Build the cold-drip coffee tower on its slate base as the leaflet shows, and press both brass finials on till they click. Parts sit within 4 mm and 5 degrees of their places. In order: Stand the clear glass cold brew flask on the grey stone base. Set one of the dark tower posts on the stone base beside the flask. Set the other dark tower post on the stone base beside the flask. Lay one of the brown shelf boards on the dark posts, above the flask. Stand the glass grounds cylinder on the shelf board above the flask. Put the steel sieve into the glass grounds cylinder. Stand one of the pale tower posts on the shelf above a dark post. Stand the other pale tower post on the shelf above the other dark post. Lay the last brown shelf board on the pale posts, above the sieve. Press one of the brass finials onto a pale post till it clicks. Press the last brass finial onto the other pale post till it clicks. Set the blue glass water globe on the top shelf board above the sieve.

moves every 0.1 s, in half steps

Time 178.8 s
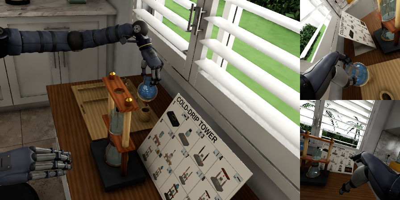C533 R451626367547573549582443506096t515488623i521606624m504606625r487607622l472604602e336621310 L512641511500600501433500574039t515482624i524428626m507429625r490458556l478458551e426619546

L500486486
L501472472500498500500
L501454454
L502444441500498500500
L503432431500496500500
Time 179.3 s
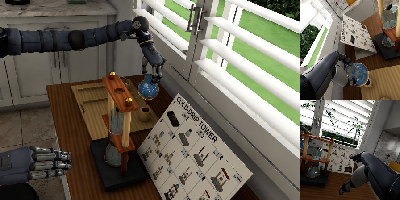C533 R451626367547573549582443506096t515488623i521606624m504606625r487607622l472604602e336621310 L513633502500600500432500573039t515482624i524428626m507429625r490458556l478458551e429616542

L502428425500496500500
L500424424500496500500
L498424424500494500500
L494424426500494500500
L490424427498494500500
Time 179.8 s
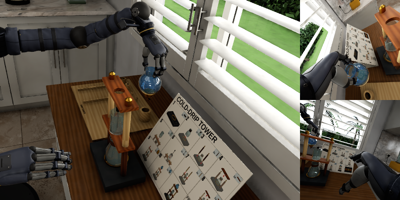C533 R451626367547573549582443506096t515488623i521606624m504606625r487607622l472604602e336621310 L513614482499600500429499570039t515482624i524428626m507429625r490458556l478458551e436606529

L488424427498494500500e513450452
L484424427500494500500
L480422428500494500500
L474422430500494500500
L469424433500494500500
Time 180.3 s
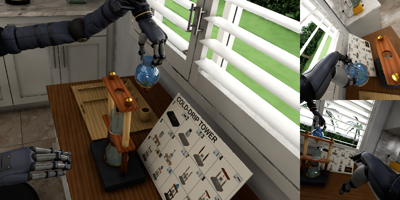C533 R451626367547573549582443506096t515488623i521606624m504606625r487607622l472604602e336621310 L508594463499600500425499566039t515482624i524428626m507429625r490458556l478458551e439593515

L463424436500494500500
L455426438500494500500t502479496m499512496r500499500
L449428441500496500500
L445434442498496500500
L445442442
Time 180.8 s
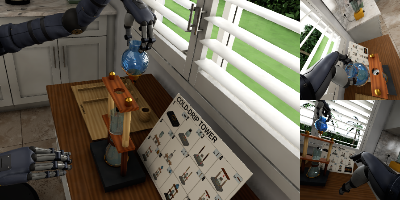C533 R451626367547573549582443506096t515488623i521606624m504606625r487607622l472604602e336621310 L496575447499600499422500562039t516482625i524428626m506429625r490457556l478458551e437580503

L450468447500498500500
L459494456e497496490
L475514475
L491520493
L498516500
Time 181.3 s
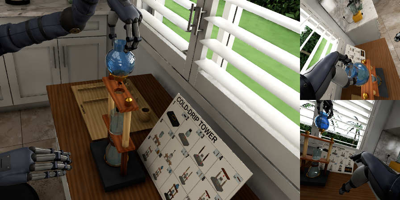C533 R451626367547573549582443506096t515488623i521606624m504606625r487607622l472604602e336621310 L487573437499600500421499561039t516482625i524428626m506429625r490457556l478458551e437580500

L500506500
hold
Lt500479496
hold
hold
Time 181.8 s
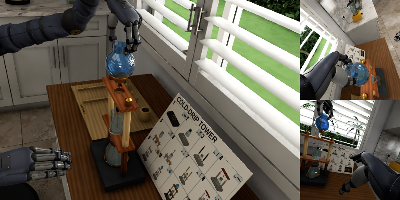C533 R451626367547573549582443506096t515488623i521606624m504606625r487607622l472604602e336621310 L487574437499600499421499561039t516482625i524429626m506429625r490457556l478458551e437581500

hold
hold
L496498502
hold
hold
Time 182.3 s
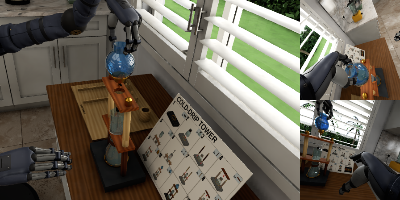C533 R451626367547573549582443506096t515488623i521606624m504606625r487607622l472604602e336621310 L487574437499600499421499561039t515482625i524429626m506429625r490457556l478458551e437581501

L500498500
hold
hold
L498502500
L498508500
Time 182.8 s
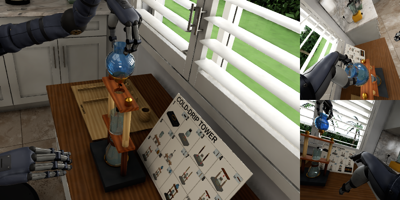C533 R451626367547573549582443506096t515488623i521606624m504606625r487607622l472604602e336621310 L487574437499600499421499561039t515482625i524429626m506429625r490457556l478458551e437581501

L500512500
L500512500
L500518500
L498528500500500502500
L498538500
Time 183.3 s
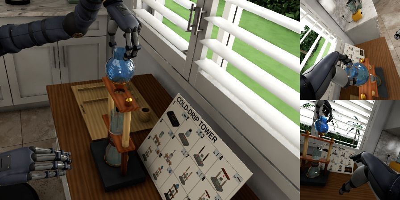C533 R451626367547573549582443506096t515488623i521606624m504606625r487607622l472604602e336621310 L487580437498600499421499561039t515482625i524429626m506429625r490457556l478458551e438585503

L500542500
L500536500
L498526500
hold
L498502500
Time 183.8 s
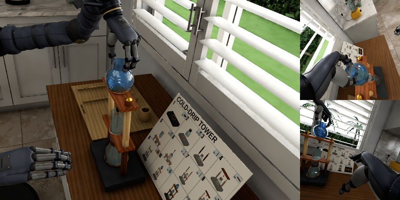C533 R451626367547573549582443506096t515488623i521606624m504606625r487607622l472604602e336621310 L487588437498600499421499561039t515482625i524429626m506429625r490457556l478458551e440591506

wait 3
L500502502t500484497i499507498m500509497
Lt500495499i499502499m500503499
Lt500501500i500499500m500499500
Lt500502500i500498500m500498500
Lt500503500i500497500m500497500
L500500500t500504500i500496500m500496500
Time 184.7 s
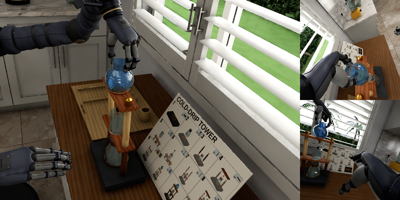C533 R451626367547573549582443506096t515488623i521606624m504606625r487607622l472604602e336621310 L487588437498600499421499561044t515485624i524426625m506427625r490457556l478458551e440591506

Lt500509500i500488500m500488500r500502504l501502504
Lt500506500i500490500r500501504l500501503
Lt500503500r500502507l501502506
Ll500500503
Lr500501505l500500503
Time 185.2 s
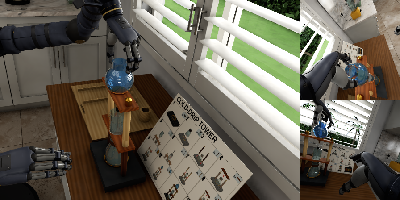C533 R451626367547573549582443506096t515488623i521606624m504606625r487607622l472604602e336621310 L487588437498600499421499561062t515492624i524415625m506415625r490460563l478460556e440591506

Lr500500502l500500502
Lr500500502
hold
Ll501500501
hold
L500492500
L500480500
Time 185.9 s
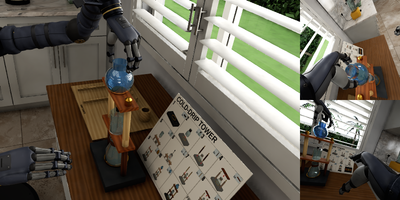C533 R451626367547573549582443506096t515488623i521606624m504606625r487607622l472604602e336621310 L487587437498600499421499561062t515492624i524415625m506415625r490460566l479460559e440591505

L496466502
L492458505
L474456519
L454462535
L439474551e489490562
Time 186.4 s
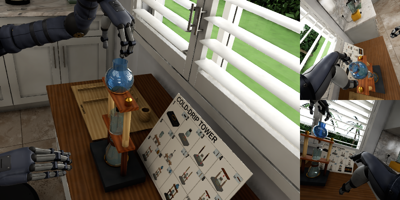C533 R451626367547573549582443506096t515488623i521606624m504606625r487607622l472604602e336621310 L480577442498600499421499561062t515492625i524415625m506415625r490460566l479460559e438585506

L432488558e481482583
L431496554e477486583
L439498547e475488571
L453498533e478488553
L470498521e485492532
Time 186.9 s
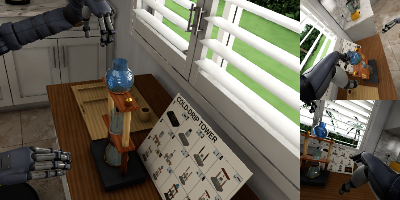C533 R451626367547573549582443506096t515488623i521606624m504606625r487607622l472604602e336621310 L465576454498600499421499561062t515492625i524415625m506415625r490460566l479460559e433582526

L483498512
L493498507
hold
hold
hold
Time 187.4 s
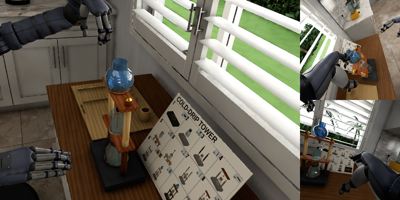C533 R451626367547573549582443506096t515488623i521606624m504606625r487607622l472604602e336621310 L463575455498600499421499561062t515492625i524415625m506415625r490460566l479460559e432582528

hold
hold
hold
hold
hold
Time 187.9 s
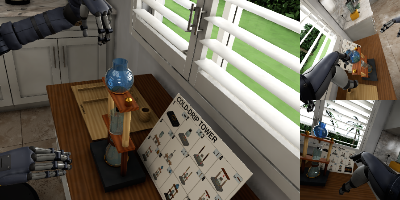C533 R451626367547573549582443506096t515488623i521606624m504606625r487607622l472604602e336621310 L463576455498600499421499561062t515492625i524415625m506415625r490460566l479460559e432582528

done
